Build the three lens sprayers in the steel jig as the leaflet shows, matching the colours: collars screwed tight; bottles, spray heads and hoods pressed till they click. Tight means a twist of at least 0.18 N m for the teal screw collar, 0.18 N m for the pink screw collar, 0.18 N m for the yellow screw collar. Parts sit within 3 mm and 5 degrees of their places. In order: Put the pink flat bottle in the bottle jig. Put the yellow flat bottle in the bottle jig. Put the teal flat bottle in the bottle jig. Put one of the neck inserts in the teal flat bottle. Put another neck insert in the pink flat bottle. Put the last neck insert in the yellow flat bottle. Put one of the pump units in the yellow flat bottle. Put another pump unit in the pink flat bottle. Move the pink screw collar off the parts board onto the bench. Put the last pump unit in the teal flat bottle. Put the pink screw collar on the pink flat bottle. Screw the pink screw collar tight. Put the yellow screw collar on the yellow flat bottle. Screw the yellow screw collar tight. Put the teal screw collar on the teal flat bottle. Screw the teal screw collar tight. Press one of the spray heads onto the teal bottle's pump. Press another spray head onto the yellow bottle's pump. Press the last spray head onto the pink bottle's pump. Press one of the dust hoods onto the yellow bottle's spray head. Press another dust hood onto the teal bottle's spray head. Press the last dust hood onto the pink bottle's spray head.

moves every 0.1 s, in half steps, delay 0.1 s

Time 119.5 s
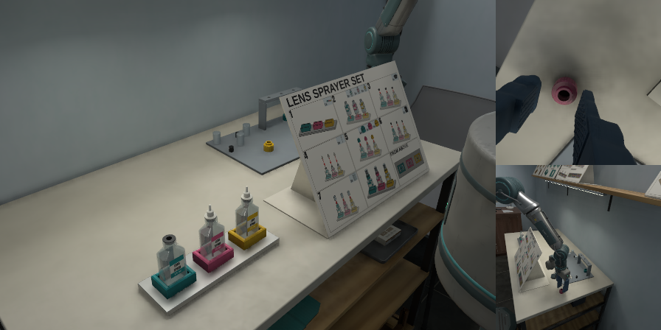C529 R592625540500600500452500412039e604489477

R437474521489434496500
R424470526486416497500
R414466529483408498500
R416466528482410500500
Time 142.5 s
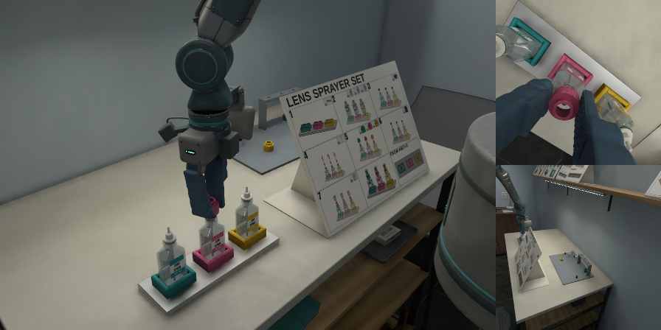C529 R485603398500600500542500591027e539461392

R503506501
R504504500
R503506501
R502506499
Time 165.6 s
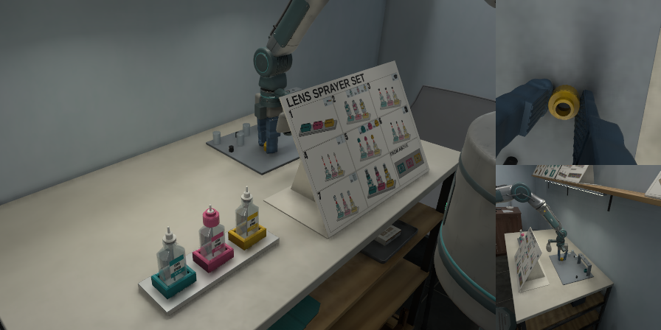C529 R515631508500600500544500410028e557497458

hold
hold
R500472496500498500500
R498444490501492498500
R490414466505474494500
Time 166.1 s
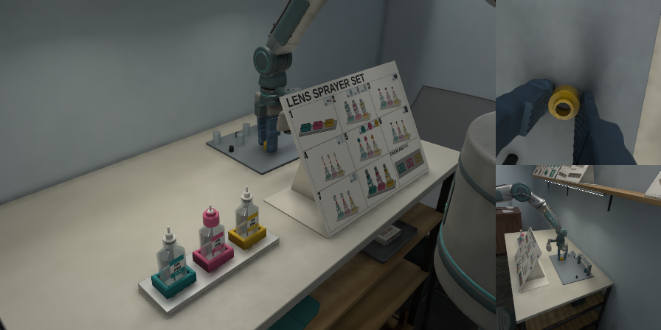C529 R515628508500600500545500411028e557496458

R480406438507456486500
R470402416510440478500
R468406406509432474500
R470410401504430474500
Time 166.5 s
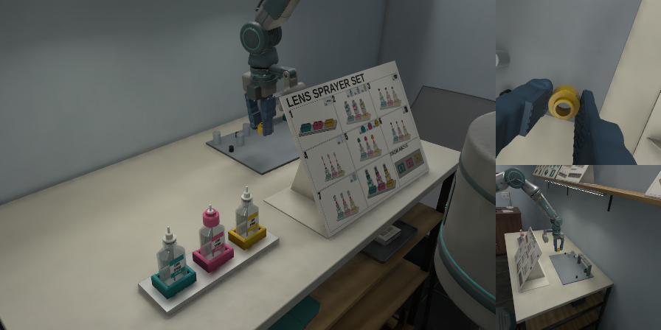C529 R511610496509599507571499430028e555479447

R473412399499430477500
R476416393493430483500
R479422387490430489500
R488434379484432501500
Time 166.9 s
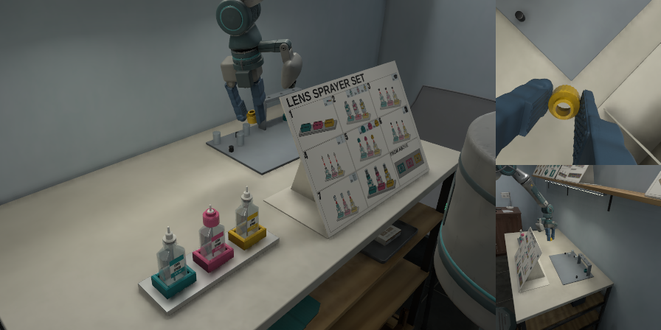C529 R506593475517598513595488471028e551465430

R495446372478438511500
R502464367479450516500
R504480366486464518500
R502506366497480514500
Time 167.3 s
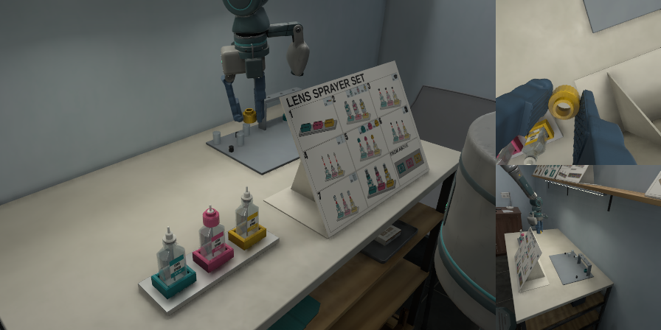C529 R504583450505600507599494512028e557450417

R499524366503490508500
R496538369500484502500
R493538379492470499500
R496534405488464497500
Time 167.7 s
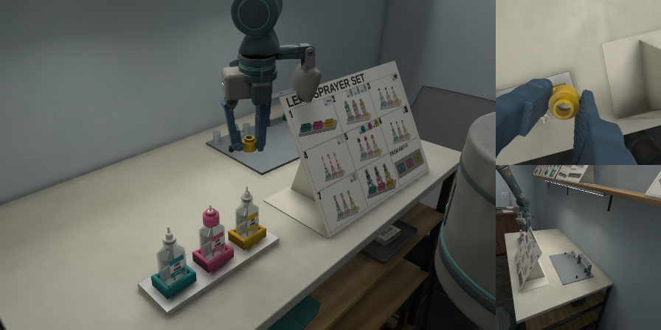C529 R504589423500600508597498524028e556445404

R500526432488468499500
R501514460489478500500
R500506478493486501500
hold
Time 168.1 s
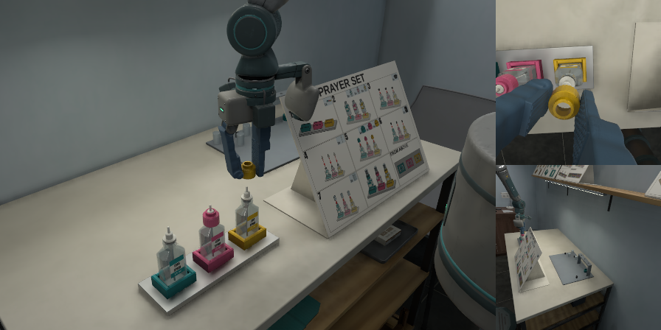C529 R503593411500600501591500542028e552448398

hold
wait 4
R504498502
hold
hold
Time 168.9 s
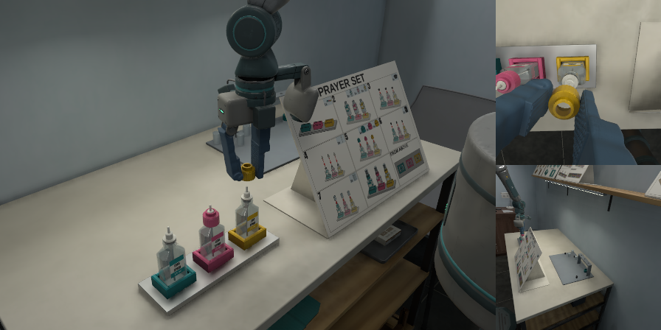C529 R503594410500600500590500544028e551448399

R504496500
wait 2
R500514504
R499530506
R499538506
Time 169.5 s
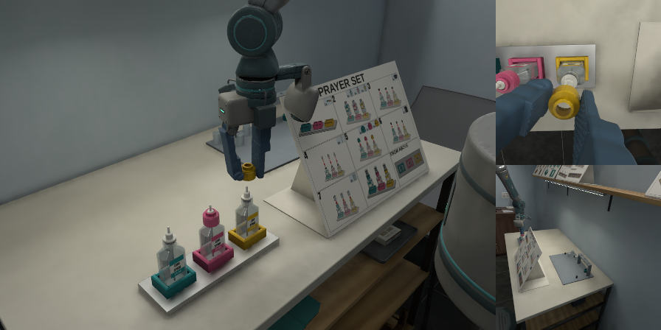C529 R503595411500600500590500544028e551449399

R501534503500500500500
R504528500
R504520500
R503512499
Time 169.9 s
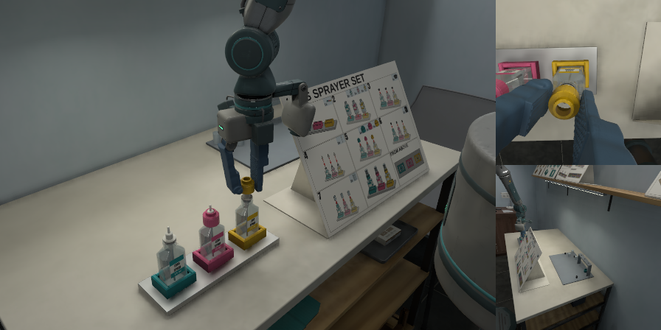C529 R502602411500600500590500544028e546454400

R503508499
R504506500
R504506502
R504506502
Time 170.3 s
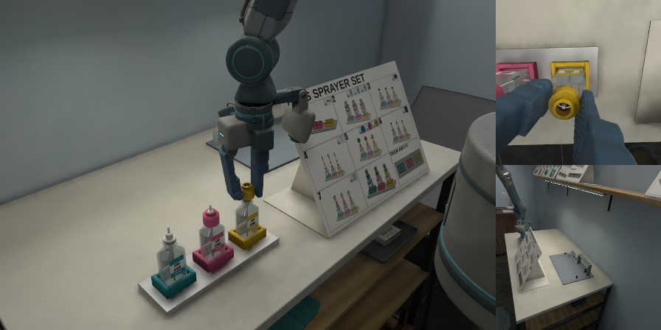C529 R503605411500600500590500544028e545456401

R502506501
hold
hold
R503498499
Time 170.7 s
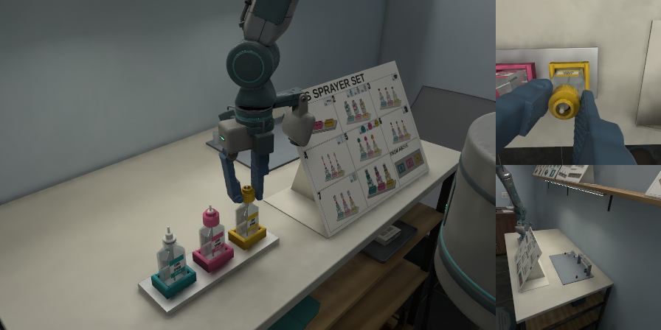C529 R503606412500600500590500544028e544457401

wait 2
R502498501
R503500499500504500500
R504502497500524500500
R505502494500548500500
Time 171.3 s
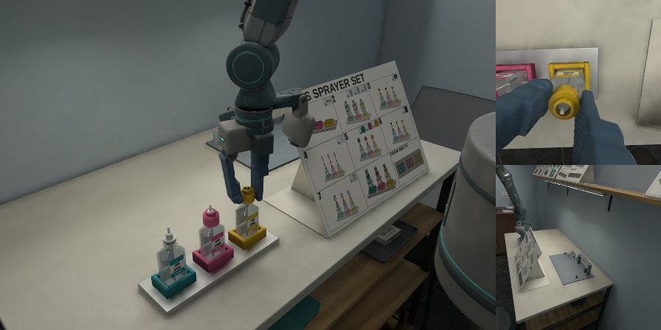C529 R503607412500600500591500542028e543457401

R504500491500580500500
R502500486500606500500
R500500486500618502500
R497500486500620502500
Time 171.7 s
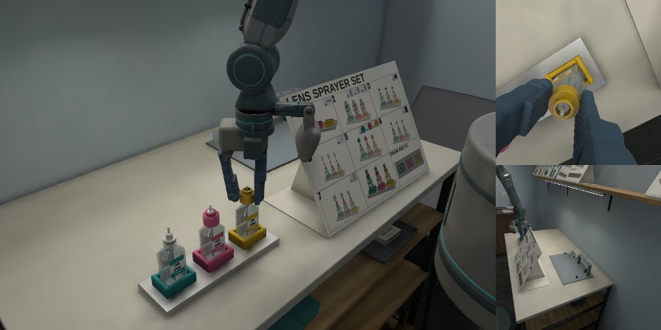C529 R503607409500600500599500483028e543457400

R492500488500620500500
R491500491498622501500
R489500493500622503500
R488500496500622503500
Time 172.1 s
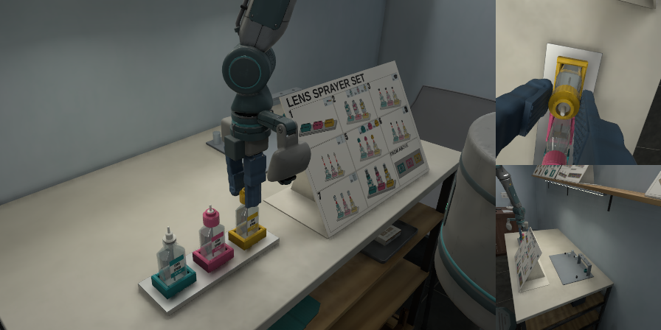C529 R501607407500600500552500415028e542458399

R487500498500622500500
R487500501500622502500
R490500506500620502500
R491500508500620502500
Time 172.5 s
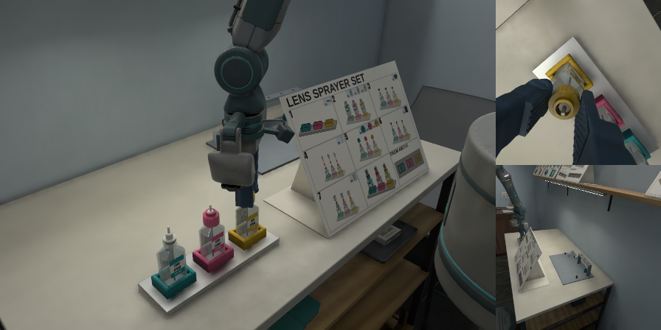C529 R498607407500600500470500405028e541459398

R493500509501622502500
R494500512501622502500
R498500514500622500500
R501500514500622500500
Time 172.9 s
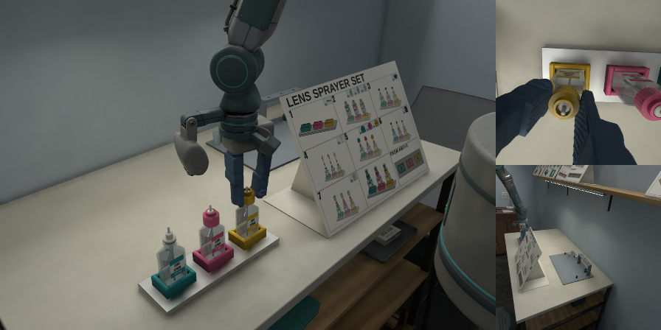C529 R496608409500600500409500459028e541460399

R504500514502622501500
R507500515502620500500
R510500513500620500500
R512500511500622500500
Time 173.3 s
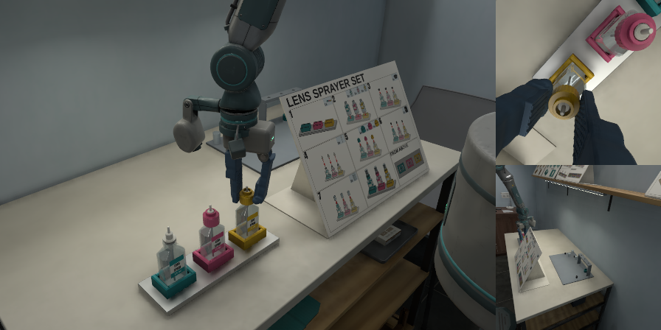C529 R496608412500600500409500541028e541460401

R514500508500622500500
R517498506501618499500
R515498503501598498500
R513498501500572500510
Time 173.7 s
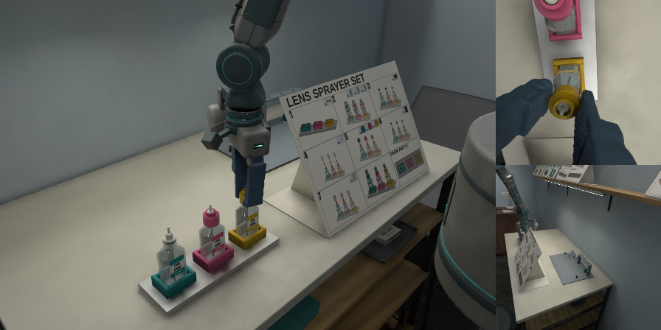C529 R498608414500600500469500595028e542459402

R508498500500540500509
hold
hold
R502498500500496500500
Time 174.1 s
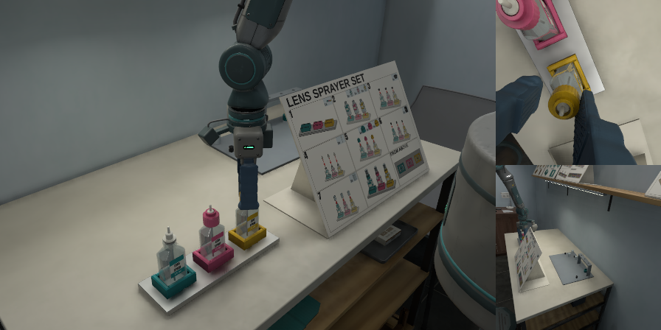C529 R499608414500600500494500600037e542459402

R500496500500476500500
R496496502500452500500
R492494501500422500500
R488496497500400500500
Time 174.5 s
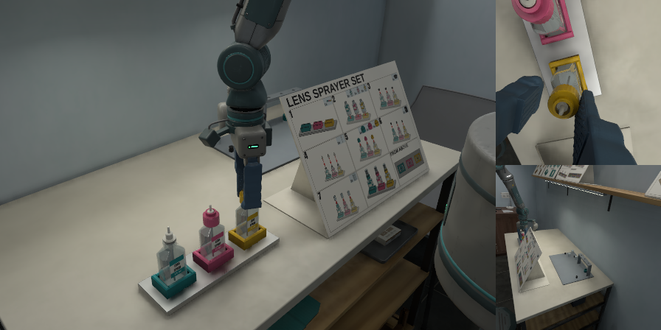C529 R499608414500600500472500596037e542459402

R488496493500386500500
R490498489500384500500
R494498486500384500500
R497498485498384501500
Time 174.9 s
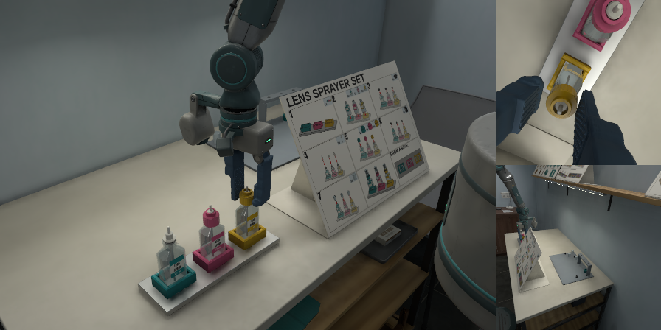C529 R496608412500600500412500548037e541460401

R500496485498384501500
R503496485500384500500
R506498484500386500500
R508498483500386500500
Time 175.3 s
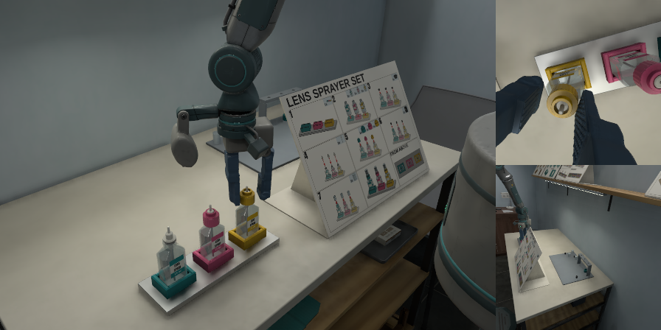C529 R495607409500600500405500469037e541460399

R513498486498384499500
R515496489498384499500
R516496493500384500500
R517496494500384500500
